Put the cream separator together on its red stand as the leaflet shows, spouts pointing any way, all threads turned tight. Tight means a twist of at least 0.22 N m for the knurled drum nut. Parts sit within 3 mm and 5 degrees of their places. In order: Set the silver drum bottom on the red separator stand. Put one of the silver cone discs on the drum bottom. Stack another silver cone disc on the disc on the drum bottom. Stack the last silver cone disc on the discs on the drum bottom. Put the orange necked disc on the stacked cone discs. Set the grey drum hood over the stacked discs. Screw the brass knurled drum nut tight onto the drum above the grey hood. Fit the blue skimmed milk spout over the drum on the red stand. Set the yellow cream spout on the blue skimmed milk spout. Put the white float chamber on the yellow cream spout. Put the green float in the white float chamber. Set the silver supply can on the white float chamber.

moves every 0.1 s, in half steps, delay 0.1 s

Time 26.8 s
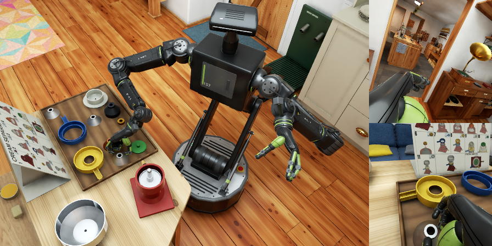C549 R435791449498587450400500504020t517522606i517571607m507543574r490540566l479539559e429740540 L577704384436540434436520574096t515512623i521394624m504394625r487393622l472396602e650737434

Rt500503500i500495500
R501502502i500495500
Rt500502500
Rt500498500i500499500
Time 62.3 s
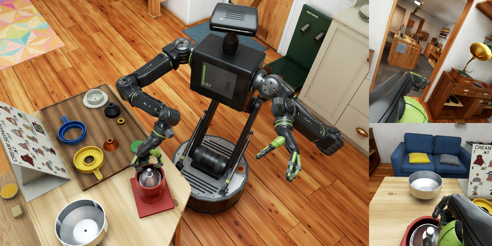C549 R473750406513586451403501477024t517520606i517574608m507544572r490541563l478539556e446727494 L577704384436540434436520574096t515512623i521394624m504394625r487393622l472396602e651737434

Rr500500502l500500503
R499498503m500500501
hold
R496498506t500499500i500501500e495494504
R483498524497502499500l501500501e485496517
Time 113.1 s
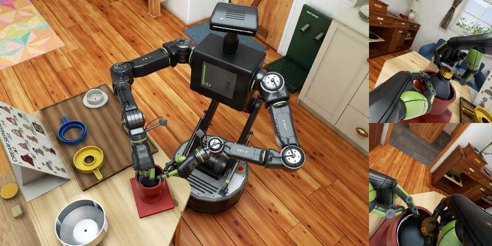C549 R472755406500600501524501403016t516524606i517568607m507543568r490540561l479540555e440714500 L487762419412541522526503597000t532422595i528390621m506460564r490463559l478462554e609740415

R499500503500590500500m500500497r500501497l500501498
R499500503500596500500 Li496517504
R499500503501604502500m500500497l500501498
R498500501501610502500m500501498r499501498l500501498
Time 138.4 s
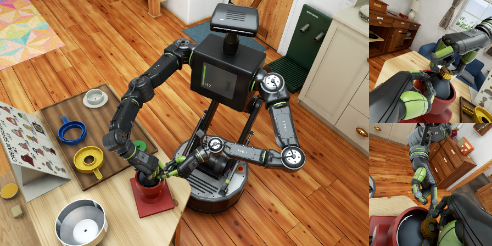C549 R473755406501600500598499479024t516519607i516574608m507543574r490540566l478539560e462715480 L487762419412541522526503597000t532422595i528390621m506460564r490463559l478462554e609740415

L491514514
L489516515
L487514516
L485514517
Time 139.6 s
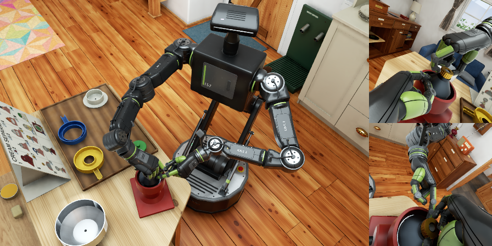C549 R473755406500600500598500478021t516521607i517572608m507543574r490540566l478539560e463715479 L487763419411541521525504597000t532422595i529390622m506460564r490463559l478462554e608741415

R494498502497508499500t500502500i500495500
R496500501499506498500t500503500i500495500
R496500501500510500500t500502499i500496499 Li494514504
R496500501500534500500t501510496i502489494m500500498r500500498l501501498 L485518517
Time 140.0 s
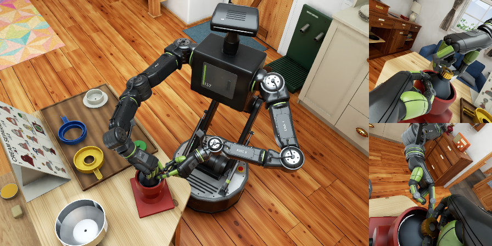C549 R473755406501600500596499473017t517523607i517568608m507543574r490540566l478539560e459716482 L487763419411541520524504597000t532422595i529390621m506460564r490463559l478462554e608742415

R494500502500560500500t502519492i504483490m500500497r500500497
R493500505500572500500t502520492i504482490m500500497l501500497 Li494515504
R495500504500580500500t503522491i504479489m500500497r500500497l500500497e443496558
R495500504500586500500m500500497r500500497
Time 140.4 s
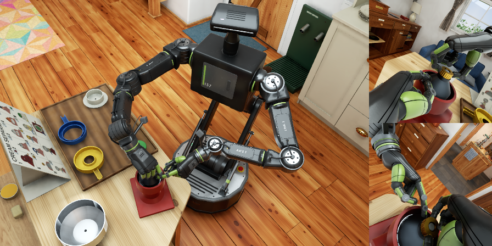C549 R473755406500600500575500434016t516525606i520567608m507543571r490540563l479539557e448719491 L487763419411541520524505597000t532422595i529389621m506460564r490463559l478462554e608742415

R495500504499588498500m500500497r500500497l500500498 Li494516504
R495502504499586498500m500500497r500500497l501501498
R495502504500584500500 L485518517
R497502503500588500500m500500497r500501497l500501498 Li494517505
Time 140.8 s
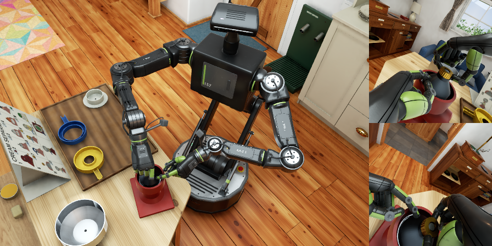C549 R472755407500600500521500402016t517524607i517568608m507543567r490540560l479540554e440715501 L487763419411541520524505597000t532422595i529389620m506460564r490463559l478462554e608742415

R497502503500590500500 Li494518505
R497502503500596500500
R496502501501604502500m500501498r500501499l500501498 L485518517
R496502501501610502500 Li494519505
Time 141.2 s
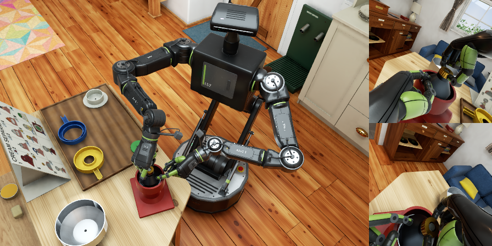C549 R472755407500600500454500411016t517524607i517568608m507543564r490541557l479541552e443710497 L487763419411541520524505597000t532422595i529388620m506460564r490463559l478462554e608742415

R494502502500610500500 Li494519506
R494500502502610499500m500501499r499501499e583496431 L483520517i494520506
R494500502503612501500
R496500501503606501500e602498437
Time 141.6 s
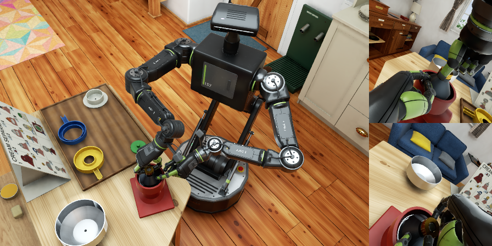C549 R473755407501600500404501473017t516524607i517567608m507545563r490542556l478542551e457708484 L487763419411541520524505597000t532422595i529388621m506460564r490463559l478462554e608742415

R496500501502592499500 Li493521506
R496500501500582500500
R497500503500556500500
R497500503502526499500
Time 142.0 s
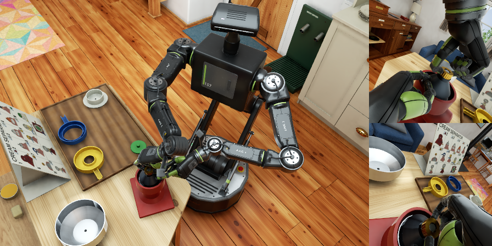C549 R473755407500600500407500537017t514524607i518567608m507545562r490542556l478542551e476709473 L487763419411541520524505597000t532422595i529388621m506460564r490463559l478462554e607742415

hold
Li494523505
Rt506520491i503480489r500501500
R495500504500500500500t503509497i501490496e503492501
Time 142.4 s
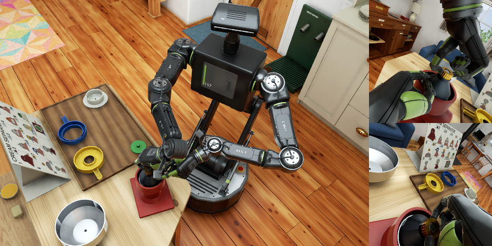C549 R473755407500600501409500542017t513524607i518567608m507545562r490542556l478542551e481710471 L486763418411541520524505597000t532422595i529388621m506460564r490463559l478462554e607742415

R495500504500496500500t500499500i501500500r500499500 Li493523505
R494500502501494497500t499497500i500502500r500499500 Li494523506
R494500502501494497500t499495501i500505500 Li494524506
R497500503501494497500t499494501i499508500m500499504r500499502l500499501
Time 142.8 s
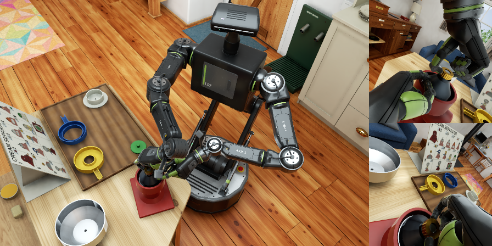C549 R473755407499600500408499539019t513522607i517568608m507545562r490542556l478542551e479708472 L486763418411541520524505597000t532422595i529389621m506460564r490463559l478462554e607742415

R498500505501492497500t501495500m500499506r500499506l501498505
R497500503499470498500t503499499i499503499m500500507l500499504
R497498503500438500500m500500506l500499503
R495498504500416500500t503502499m500500505r500500502l500500502 Li493524505
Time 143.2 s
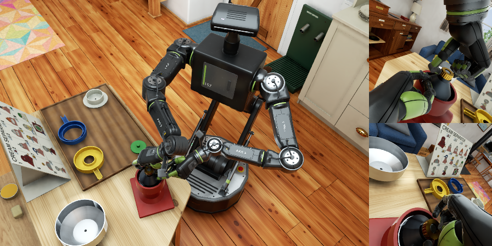C549 R472755407500600500402500522027t514518607i516575608m507544569r490541562l478540555e475708474 L486763418411541520524505597000t532422595i529389621m506460564r490463559l478462554e607742415

R495498504499402498500i500499500m500499504r500500502e413486553 Li493525505
R496498501499394498500r500500502
R498498501499392498500r500500502l500500502e423492562
R498500501501390497500t501500500r500500502
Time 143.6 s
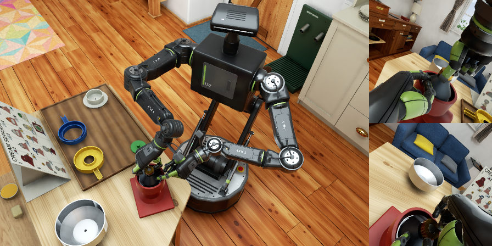C549 R472755407500600500414500449025t517519606i516574608m507543574r490541564l478540557e456706485 L486763418411541520524505597000t532422595i529390621m506460564r490463559l478462554e607742415

R498500501499390498500t499500500 Li493525506
R498500501499394498500t499500500l501500501
R498498501499402498500t499500500e468512538
R498498501499408498500
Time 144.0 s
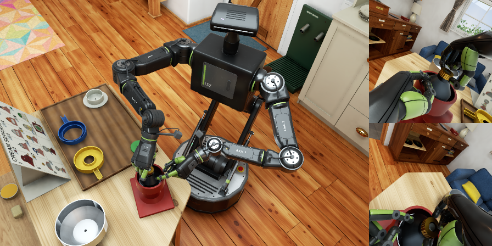C549 R472755407499600501485501401024t516519606i516574608m507543574r490541566l479540559e441709500 L486763418411541520524505597000t532422595i529389621m506460564r490463559l478462554e608742415

R497498499499414496500l500499501
R497500499499416496500
R498498501499414498500e514526480 Li494526505e492494497
R499498503499412498500
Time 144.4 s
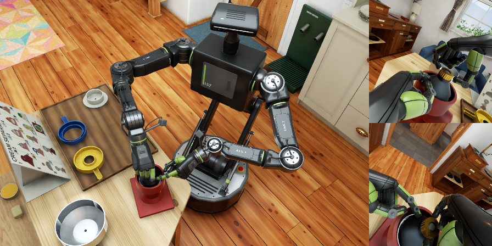C549 R472755406500600500540500408024t516519606i516574608m507543574r490541566l478539559e440713500 L486763418411541520524505597000t532422595i529389621m506460564r490463559l478462554e608742415

R498498501497410499500e544530448
R498500501497418499500
R499500503500432500500
R499498503501442502500
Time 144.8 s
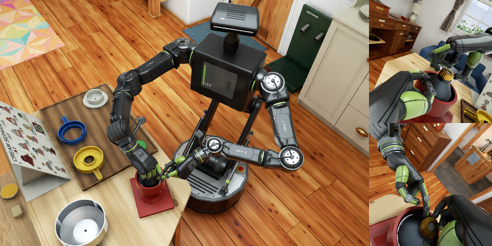C549 R473755406501600500586499449024t516519606i516574608m507543574r490541566l478539559e448718491 L486763418411541520524505597000t532422595i529391621m506460564r490463559l478462554e608742415

R499498503498446501500
R497498503498462501500
R498500505
hold
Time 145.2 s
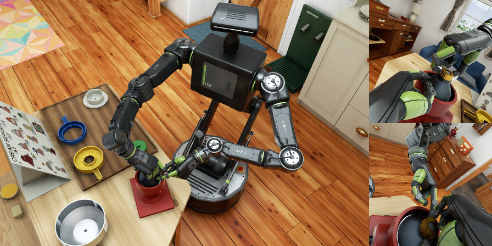C549 R473755406501600500598499479024t516519606i516574608m507543574r490541566l478539559e462715480 L486763418411541520524505597000t532422595i529390621m506460564r490463559l478462554e608742415

hold
hold
hold
R498498501500502500500t501504500i501495500
R498500501500506500500
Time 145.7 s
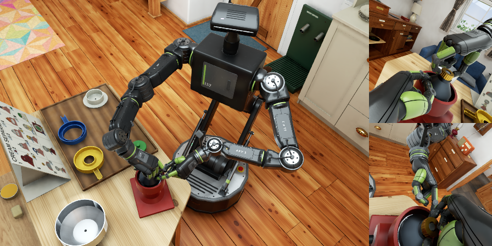C549 R473755406500600500598500479024t516519606i516574608m507543574r490541566l478539559e462715480 L486763418411541520523505597000t532422595i529390621m506460564r490463559l478462554e608742415

R498500501499508498500t501504500i501495500
R497500503499508498500i500495500
R498500505500506500500t499497500i500495500
R497500503500510500500t500502499i500497498
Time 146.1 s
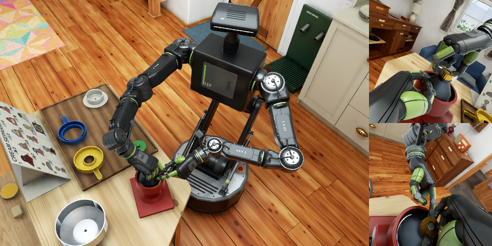C549 R473755406501600500597499474018t517523606i517569608m507543574r490541566l478539559e460716481 L486763418411541520524505597000t532422595i529390621m506460564r490463559l478462554e608742415

R494500502500534500500t501511497i502490495m500500498r500500498l501501498
R495500504500558500500t502520494i503484491m500500497r500500497
R496498506499570498500t502520493i503482491m500500497l501501497e434510558
R495500504499578498500t505522492i504480490m500500497r500500497
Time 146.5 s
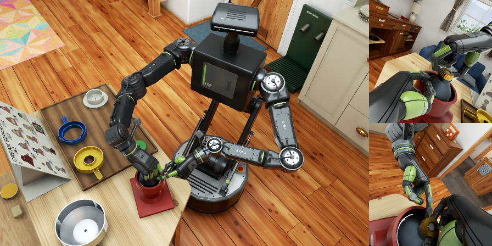C549 R473756406500600500588500452016t514524606i518567607m507543572r490541564l479540558e451719488 L486763418411541520524505597000t532422595i529390621m506460564r490463559l478462554e608742415

R494500502500586500500t506522491m500500497r500500497l500500498
R494500502499578498500i504479489m500500497l500500498 Li493526506
R500502504499554498500m500500497r500500497l500500498
R500502504499536498500e492484512
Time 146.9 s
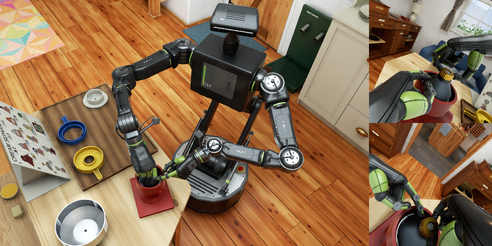C549 R472755406500600500548500412015t511525607i518566607m507543568r490541561l479540555e441717499 L486763418411541520524505597000t532422595i529389621m506460564r490463559l478462554e608742415

R502502506500530500500t510521490m500500497r500501497l500501498 Li493527506
R502502506500530500500 Li493528506
R501502504500530500500
R501502504500530500500t514521490m500501498r500501498l500501498 Li493529506
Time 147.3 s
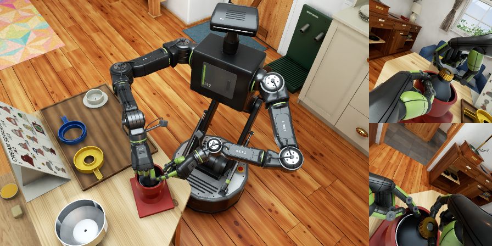C549 R472755406500600500525500403014t508526607i523566608m507543565r490541558l478541553e440714501 L486763418411541520524505597000t532422595i529388620m506460564r490463559l478462554e608742415

R501502504500530500500e504498494 L487520527i493530506
R501502502500532500500
R501502504500532500500t516521489i499479488m500501499r499501499 L487520528i493531506
R503502503500532500500 Li492532506
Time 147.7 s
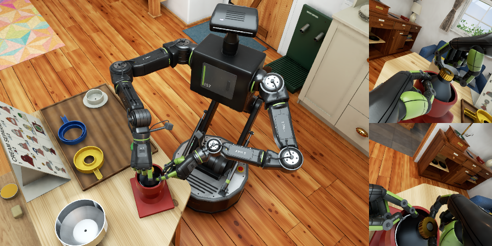C549 R471755406500600500504500400014t508526607i523566608m507544563r490542556l478542551e440713501 L486763418411541520524505597000t532422595i529387620m506460564r490463559l478462554e608742415

R505502502500532500500 Li492533506
R516500502500530500500t505518492i503484491 Li493532506
R516500502500530500500
R516500502500530500500 L486518531
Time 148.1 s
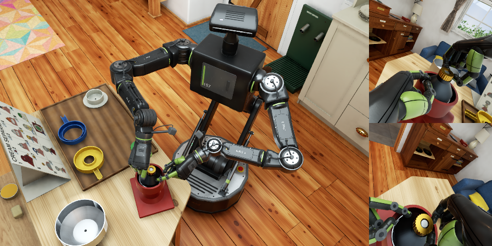C549 R470755406500600500480500402005t514532604i519559605m507545562r489543556l478542551e441711500 L486763417411541519523505597000t532422595i528388620m506460564r490463559l478462554e608742415

R515504501502550499500t507517491i503482490
R513504501502580499500t508517491i503481489
R511504502503600501500e567484429
R515502501503608501500t508517491i503483491e582486423 Li495532506
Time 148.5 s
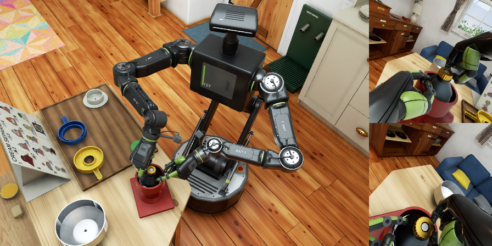C549 R470755407501600500442500419000t512536604i519556605m507545562r489543556l478542551e445710494 L486763417411541519523505597000t532422595i528388620m506460564r490463559l478462554e608742415

R518500497501608502500e593496423
R520498497501608502500t508512494i503486492e604502425
R521498498503600501500t510512494i503485491e609500432
R519498495503588501500t511511495i503485491e609502443 Li496533506
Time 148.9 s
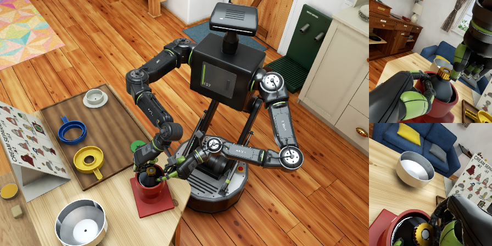C549 R470756408501600500401501487000t509545600i520550604m507545562r489543556l478542551e461708481 L486763417411541519522505597000t532422595i528388620m506460564r490463559l478462554e608742415

R518498491503578501500t511510496i503485491e615506447
R517500489502552499500t513510497i504484489e591502463
R517508489504520499500t510508498i504482485e557504480
R516508492t510508498i505481484 Li496534506
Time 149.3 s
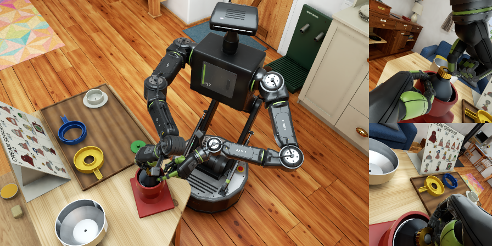C549 R470754409500600500409500541000t510554598i520549607m507546562r489543556l478542551e478708472 L487763418411541519523504597000t532422595i528387620m506460564r490463559l478462554e608742415

Rt510508497i505480483 L482518526
hold
R497500499500500500500t510507496
Li495532506
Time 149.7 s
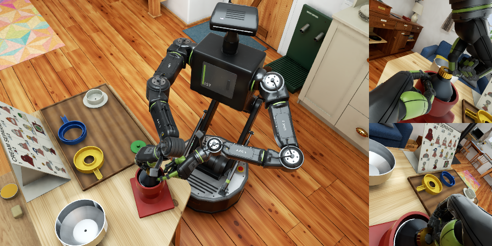C549 R470754408499600500410500544000t510555599i520549608m507546563r489543556l478542551e480708472 L487763417411541519522504597000t532422595i529389620m506460564r490463559l478462554e608742415

Rt510509495
Rt510510494
hold
R497498503500500500500 Li494529505 B500500500
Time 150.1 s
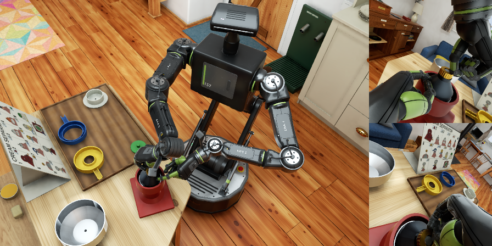C549 R469754408499600499410499544000t510555600i520547607m507545562r489543556l478542551e478708472 L487763417411541519522504597000t532422595i529391621m506460564r490463559l478462554e608742415

hold
Ri504484484
Rt509509492i504485486 Li494528505
R504500500i505486486
R497498503500500500500
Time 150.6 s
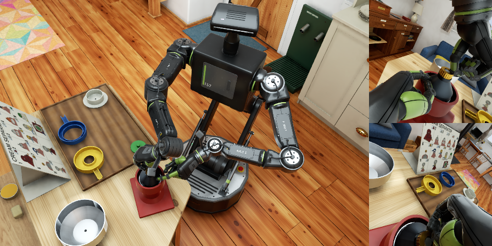C549 R469754408499600499411499545000t511555601i520545606m507545562r489543556l478542551e477708473 L487763417411541519523504597000t532422595i529391621m506460564r490463559l478462554e608742415

Rt508508492 Li495527506
Ri506487487
Rt508508491
Rt507508491i506488488 Li494526505
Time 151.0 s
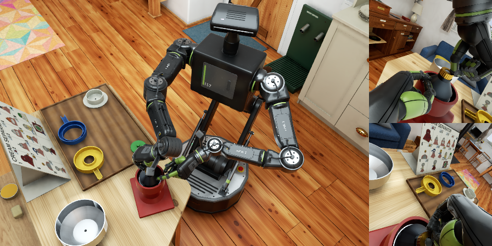C549 R468754409498600499411499545000t511554601i520544605m507545562r489543556l478542551e477708473 L487763418411541519523505597000t532422595i529391622m506460564r490463559l478462554e608742415

R512502498501496497500t506506493i506491491m500500501r500500501
R526508494503490497500t503493500i504506499m500500502r500499502l501499503
R533512491505486496500t500476503i501521504m500499506r500498505l501497505
R527512492503488497500t501464505i501530506m499499510r500498509l501498507 L480518527
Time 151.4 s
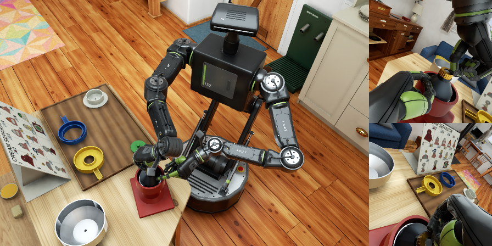C549 R469754408499600499410499543000t510553599i521545604m507545563r490542557l478542551e478708473 L487763418411541519522505597000t532422595i528391622m506460564r490463559l478462554e608742415

R514510497501490497500t496466506i497526504 Li495525505
R505512502502490499500t503473505m500500506l500500504
R501514504502492499500t504479504i498505500
R507518502504492499500t507480503i499499499 Li494524504
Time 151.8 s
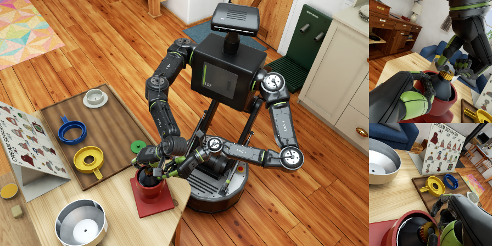C549 R471753407500600499407500537018t510527603i521577610m506544573r490540565l479539559e477708473 L487763418411541519523505597000t532422595i529391622m506460564r490463559l478462554e608742415

R508520499504490499500t508482502i499498499
R509522496503490501500t508483501i498498499
R507524497503492501500
R507526497503492501500t507485500i498499500 Li496525505
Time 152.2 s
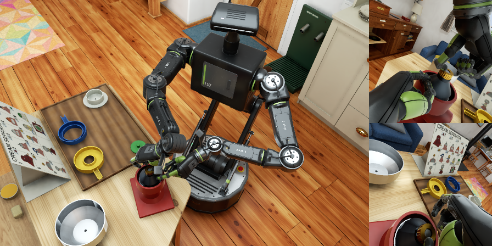C549 R471752408500600499405500532024t514521607i519576609m507544574r490540566l478539560e475707473 L487763418411541519523505597000t532422595i528390621m506460564r490463559l478462554e608742415

R507526497504490500500
R507526497504490500500t506486499i499499499
R507526495504474500500t506487499i499499499
R505526496503440501500
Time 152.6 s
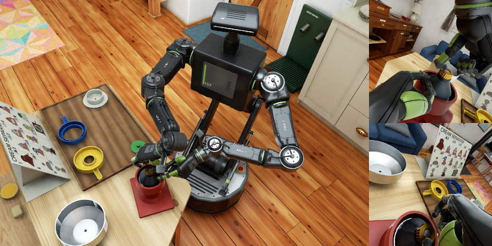C549 R471752408500600499404500527025t516519607i517575608m507544574r490540566l478539560e474707474 L487763418411541519523504597000t532422595i528390621m506460564r490463559l478462554e608742415

R503528497503412501500t504488498e426494542
R504528499504398500500 Li495525505
R505528502504394500500
R504528505503392503500t499490497
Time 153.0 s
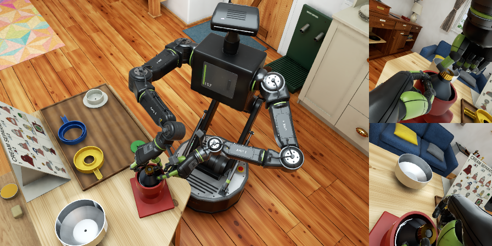C549 R471752406501600499404500471027t521518607i516574608m507544574r490540566l478539560e459705483 L487763418411541519523504597000t532422595i529391621m506460564r490463559l478462554e608742415

R496506501499392503500t498505498e435508559
R497498503500392500500t497508498 Li494523505
R497496503500394500500t498507498 Li494522505
R496498501498402501500t499504499e471510535
